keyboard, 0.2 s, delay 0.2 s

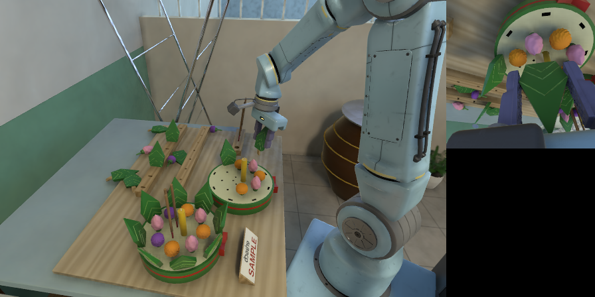R 104 383 629, -13 99 -7, 49 0 -87, 41. Base. Camera 547, 0 56 83, 100 -1 0

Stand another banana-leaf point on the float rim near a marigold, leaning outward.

> d4 f17 s1 e1 x4
